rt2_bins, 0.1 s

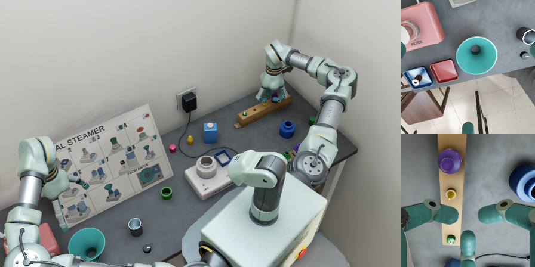R 432 -588 114, 0 1 -100, -76 65 1, 26, tips 0 -21 133, 18 10 132, -18 10 133. L 515 286 284, 0 0 -100, 0 -100 0, 142, tips 0 82 147, 71 -41 147, -71 -41 147. Base. Camera -239 459 1378, 45 -45 -77, -72 -70 -2

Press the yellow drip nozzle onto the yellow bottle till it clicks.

0 130 128 119 128 128 128 209 128 128 128 128 128 128 128 128 128 128 128 128 128 128 128 0 128 128 128 128 128 128 128 128 128 128 128 128
